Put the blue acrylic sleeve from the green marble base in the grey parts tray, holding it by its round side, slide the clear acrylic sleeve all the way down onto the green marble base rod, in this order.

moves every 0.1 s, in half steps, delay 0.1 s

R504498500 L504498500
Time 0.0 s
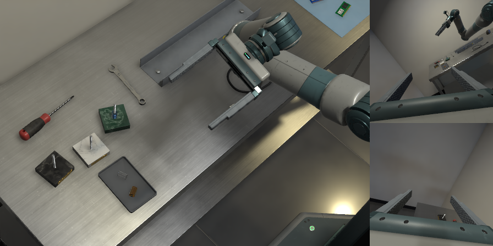C558 R535781437425529441435483574128e579832522 L604813307430508571568539563128e706866286

R495504507500504498500
R479516514501512494500
R459532528503522490500
R441548538504532483500
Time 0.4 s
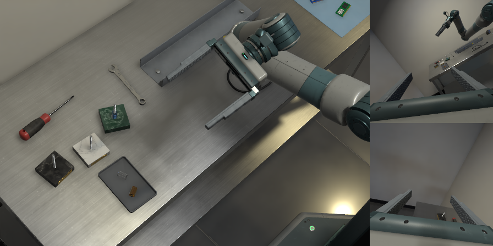C558 R532784439423532445439485578128e579833522 L604813307430508571568539563128e706866286

R426564549504540480500
R419574558504546478460
R416582565504550476460
R418586566501552474460e505486512 L502498502
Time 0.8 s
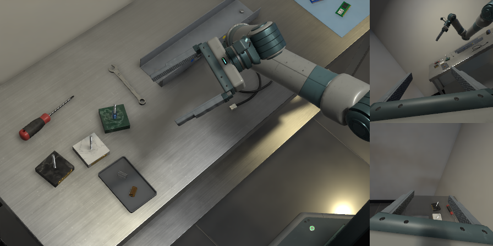C558 R518796448417543466458490590088e581833523 L604813307430508571568539563128e706866286

R424592568501552474460e505486514
R428596569500550476471e507490511
R437600571498548476500
R443604572496548478500
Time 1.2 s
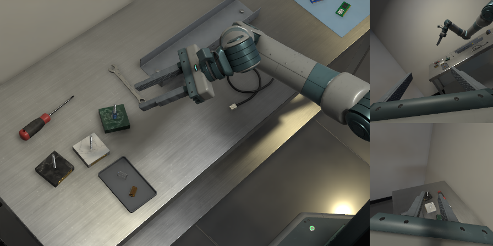C558 R505812459418556490484495599044e582831525 L604813307430508571568539563128e706866286

R453610573496546478500
R465614574494542480500
R477618573494538482500
R491620571495534486500 L504498500
